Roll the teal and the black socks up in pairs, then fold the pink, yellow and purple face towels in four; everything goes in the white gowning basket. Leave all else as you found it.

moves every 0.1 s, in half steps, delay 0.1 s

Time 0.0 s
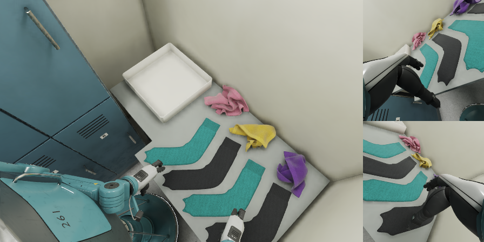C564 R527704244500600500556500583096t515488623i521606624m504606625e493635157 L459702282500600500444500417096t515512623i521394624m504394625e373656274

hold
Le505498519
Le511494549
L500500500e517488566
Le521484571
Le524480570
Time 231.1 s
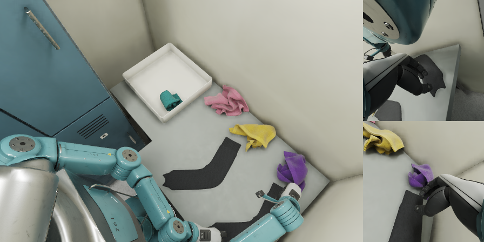C564 R585725272500600500578500563030t515524624i521569625m504569625e509687215 L514724235514599500401514502026t515474624i521433626m504433625e437683293

hold
R500504500 L500506500
R502508501 L500510500
R504516502500502500500 L500516500e501498503
R505520504 L499522502e504496506
R505526504 L499528502e501500503
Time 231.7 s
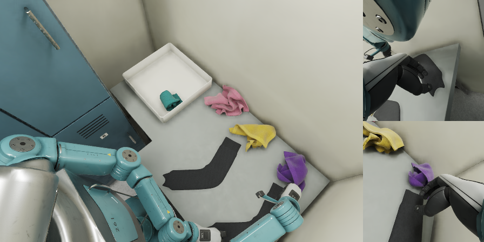C564 R585727272500600500578500563030t515524624i521569625m504569625e509687215 L514726235514599499401514502026t515474624i521433626m504433625e437683293

R505528502 L499530502
R505528502 L500528500
R504526502 L500524500e500498500
R504518502 L500518500501502498500e504496502
R502512501 L502512501
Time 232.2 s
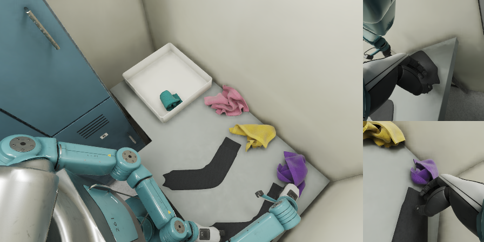C564 R586734273500600500578500562030t515524624i521569625m504569625e509686216 L514734235514599499401514502026t515474624i521433626m504433625e437683293

R502506501 L500506500500500500500
hold
hold
hold
L500502500
R500502500
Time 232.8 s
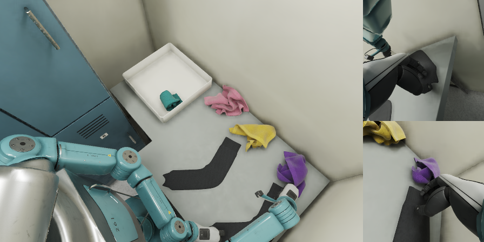C564 R587735273500600500578500562030t515524624i521569625m504569625e510686217 L514735235514599500401514502026t515474624i521433626m504433625e437683293

R500504500 L500504500
R500506500 L502506501
R500506500
R500506500499500502500
hold
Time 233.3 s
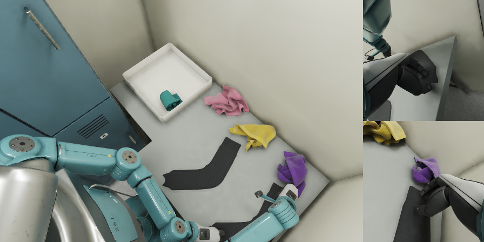C564 R587736273500600500578500562030t515524624i521569625m504569625e510686217 L514736235514599500401514503026t514474624i521433626m504433625e437683293

Lt501500500
hold
Lt502499501
hold
R499506497t500505500i500495500m500495500 Lt501495500i500506499m500505500
R497506497 Lt501494500i500506500
Rt500505500i500495500m500495500 L504506502t500494500i500506500m500505500
R497506497t500505500i500495500m500495500 L505504502t500495500i500505500m500505500
R495506496i500495500m500495500 L505504502t500495500i500506500m500505500
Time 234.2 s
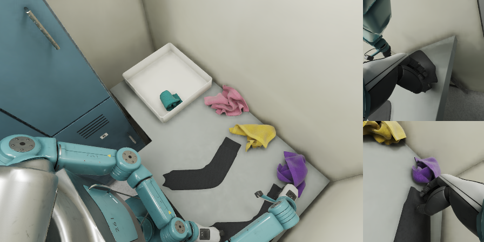C564 R587736273500600500578500562021t515528624i521564625m504564625e510686217 L514736235514599500401514503016t515469625i521439626m504437625e437683293

R495506496t500504500i500495500m500495500 L505504502t500495500i500506500m500505500
R495508496t500505500i500494500m500495500 Lt500495500i500506500m500505500
R495506496t500505500i500494500m500495500 L505504502t500495500i500506500m500505500
R496506494t500505500i500494500m500495500 L506504501t500495500i500506499m500505500
R496508494t500505500i500494500m500495500 Lt500494500i500506499m500505500
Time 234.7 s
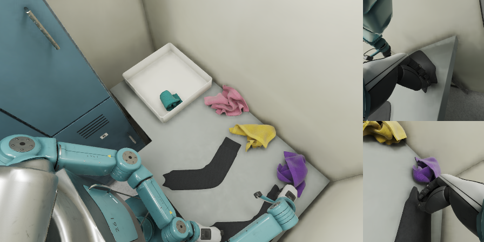C564 R586736272500600500578500562007t515534625i521556626m504557625e509687216 L516736235514599500401514503001t515462625i521447626m504445625e437683292

Rt500505500i500494499m500495500 L504504502t500494500m500505500
R495508496t500506500i500493498m500495500 L505506502t500493500i500504499m500505500
Rt500507500m500494500 L505506502t501492497i499505498m500502499
R497508497t501508498i499494498m500497499 L504504502t502479493i498513495m500507497
Rt502519493i498487495m501493496 Lt503469487i497520491m501510495
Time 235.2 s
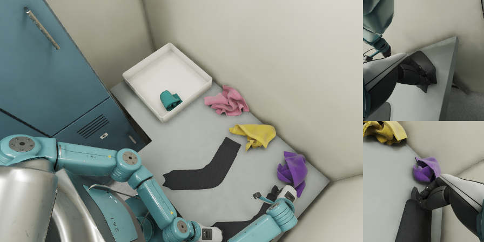C564 R585736272500600500578500562000t515538626i522552626m504551626e508688215 L516736235514599500401514503000t515459626i522450626m504451626e438683292

R499508497t504530487i497480491m501490494 Lt504467485i497522489m501510494
Rt504532485i497478490m501489494 L500502500
hold
Ri497480490 Lm498509495
Rt505529486m501489494
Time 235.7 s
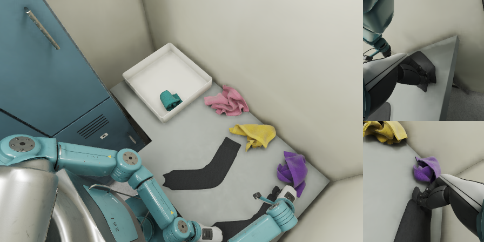C564 R585736272500600500578500562000t513542624i521544623m504550626e508688215 L517736235514599500401514502000t515456625i522451625m507453625e438683292

hold
hold
hold
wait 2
R498502499 L501498503
R497496501 L499494502499500502500
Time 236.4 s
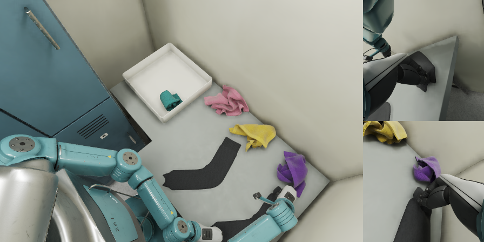C564 R585736271500600500578500562000t512545624i521544623m501550626e508688215 L517736235514599500401514502000t515456625i522451625m506453625e438683291

R497488503 L498486504500500504500
R494480504 L497478503500500504500
R494478504 L496476505500500504500
R496478505 L496478505500500504500
R498482505 L498482505500500504500t500499500i499501500m498497501
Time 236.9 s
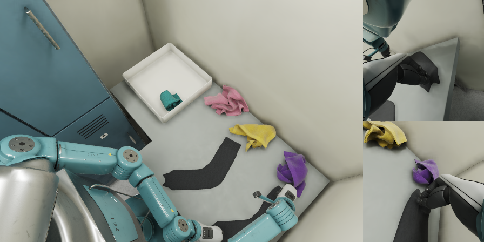C564 R584732272500600500578501562000t512545624i521544623m501550626e508688215 L516731236511599500401511502000t515456625i522451625m506453625e438682293

R498488504 L498488504t500501499i499499500m498496500
Lm499497500
hold
R500500500 L500500500t502484493i498511495m500504498
Lt502487495i498509496m500503498
Lt501494499i499504499m500501500
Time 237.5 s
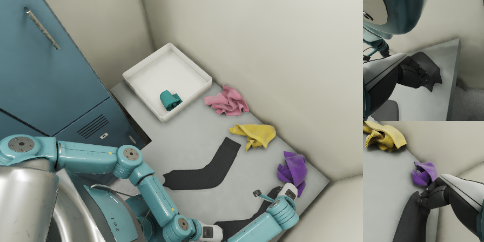C564 R583730273500600500578501562000t512545624i521544623m501550626e508688215 L515729237509600500400509502000t514456624i521449625m504451624e439681294

Lt501497499i500502499m500499500
Lt501498499m500499501
Lt501500499i500501499
Lt501498499
hold
Li501499500
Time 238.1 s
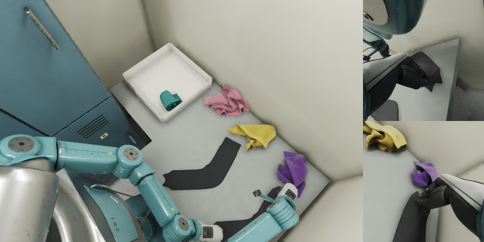C564 R583730273500600500578500562000t512545624i521544623m501550626e508688215 L515729237509600500400509502000t514459624i522451625m504450625e439681294

hold
Lt501497499i501498500
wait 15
Lt500498499
hold
hold
Lt501496498m500501499
hold
hold
Lt501496499
Le513484506
Le519474511
Li501496501e518474510
L503500499t501502500i501490502m500495501
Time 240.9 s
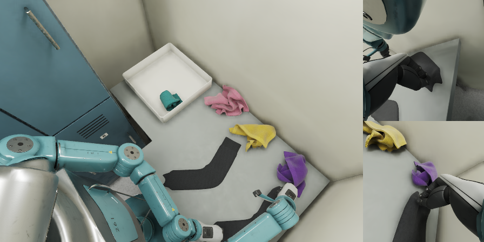C564 R583730273500600500578500562000t512545624i521544623m501550626e508688215 L515729237509600500400509502000t513459624i522451625m504450625e441678296

L507498499501500498500t500514501i502483502m500489501e500504496
L511498496500500496500t500521500i502479501m500478501e493512490
L513498495499500493500t500518500i500482500m500483500e494512489
L515498496500500489500t501510500i499488499m500489500
L517498496500500489500t501503500i498496499
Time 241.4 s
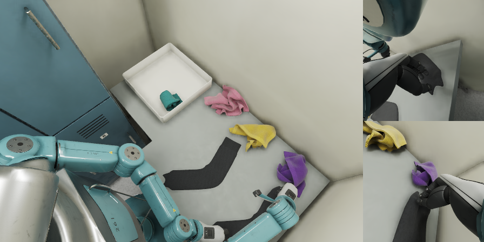C564 R583730273500600500578500562000t512545624i521544623m501550626e508688215 L518729236512599500401512502031t514477624i524431627m504431626e441678295

L517498496499498488500
L515500496499500488500
L511500496501500487500
L507500499501500487500t500499500e502498501
L504502500500500489500t501499500i499501499
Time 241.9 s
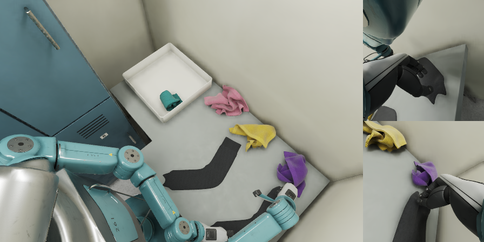C564 R583730273500600500578501562000t512545624i521544623m501550626e508688215 L522728235523597500403523502037t514480624i522427626m504428626e441679293

L502502501500500491500
L500504500
L500508500
L500512500e502498496
L501516498e505494498
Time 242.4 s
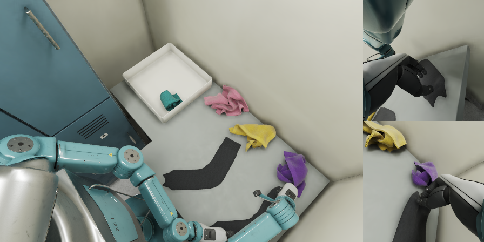C564 R583730273500600500578501562000t512545624i521544623m501550626e508688215 L523729235529596499404529502036t515479624i521428625m504428626e440679293

L501516498e507494499
L500516500e504494500
L499512502e504492500
L500508500e504492500
Le504496500
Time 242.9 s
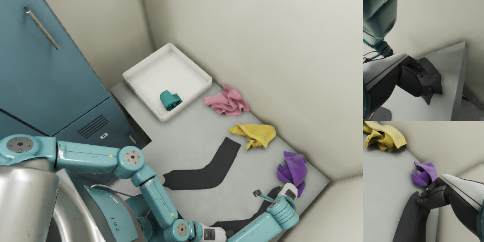C564 R583730273500600500578501562000t512545624i521544623m501550626e508688215 L523733235529596500404529502036t515479624i521428625m504428626e441678293

hold
hold
hold
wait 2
L502502501
L502504501
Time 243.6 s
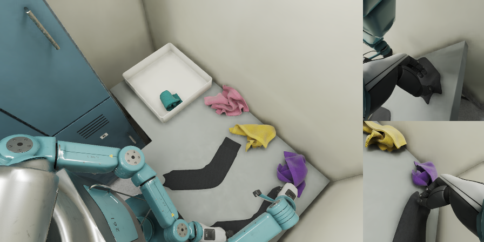C564 R583730273500600500578501562000t512545624i521544623m501550626e508688215 L523734235528596499404528502036t515479624i521428625m504428626e442677293

hold
hold
R498500504 L497502503
R495502507e501500494 L496502505500500504500e492508503
R492502509e502500490 L492502509499500506500t500500501e491510505
R488504512e501502494 L490502513500500509500e492508509
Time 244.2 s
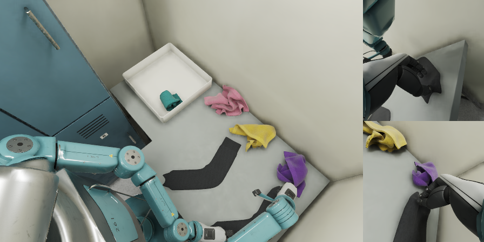C564 R583730274500600500578500562000t512545624i521544623m501550626e508688215 L522734235527596499404527502035t515478624i521428625m504428626e441678293

R484504517 L487504519501500513500e493506512
R483504519 L487504520500498515500e492506514
R482504521 L485504520501498513500e492506514
R482506521e496504500 L485506520501500513500t499502500e492506514
R483504519e499502497 L485506520501500513500e493506512
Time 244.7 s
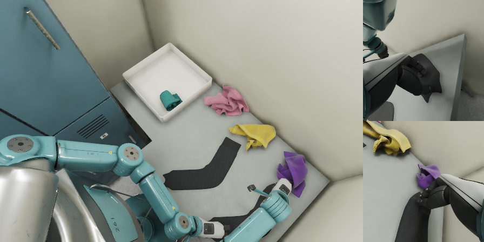C564 R579731278500600500578501562000t512545624i521544623m501550626e507689215 L519735240517599500401517501034t515477625i521428625m504428626e439680296

R484504517e499502497 L485506520501500513500t499503500e491506511
R484504517e498500499 L486504518501500513500e492506509
R486504516e501500498 L488504517499500513500e493506506
R491502511502500501500e503498497 L493504512499500508500t500502500e494504504
R494502508e504498495 L494504508500500504500t500502500
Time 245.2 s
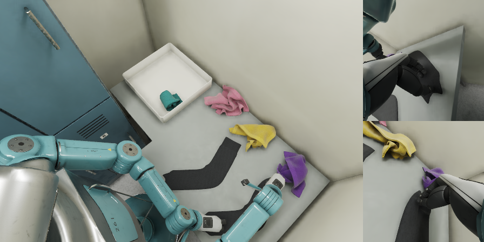C564 R575732283500600500578500562000t512545624i521544623m501550626e507689215 L515736245504600500400504502035t515479624i521428625m504428626e438681299

L496502505501500503500
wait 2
L502502501
hold
R500500500
L500504500m501499499
Lt500500501
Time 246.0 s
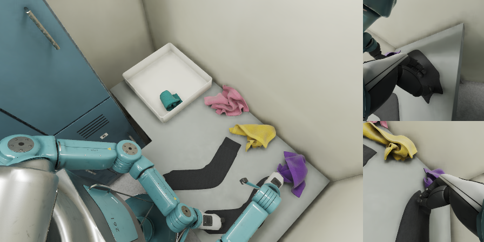C564 R574732284499600500578500562000t512545624i521544623m501550626e507688215 L514736246502600500400502502037t515480624i521428625m504428625e437682299

L500506500t500499500
hold
Lm499500501
hold
Lt500497499i500501500
Lt501492499i500504500m500501500
Lt501491499
Lm500501499
Lt500498500i500502500m500502500
